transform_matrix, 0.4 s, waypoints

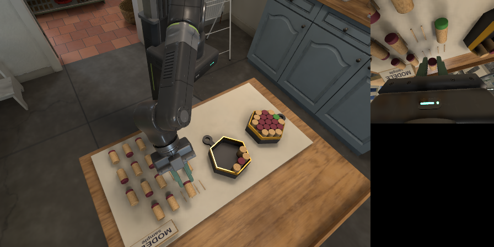R 470 -538 63, 57 -9 -81, 40 90 17, 22. Base. Camera 565 -695 632, -32 45 -83, 77 63 4
matrix: -0.718 0.397 0.572 0.470 0.424 0.901 -0.094 -0.538 -0.553 0.175 -0.815 0.063; gripper: 0.022
base: 0.000 0.000 0.000

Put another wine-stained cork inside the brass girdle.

matrix: -0.587 0.518 0.623 0.497 0.734 0.664 0.139 -0.423 -0.342 0.539 -0.770 0.122; gripper: 0.000
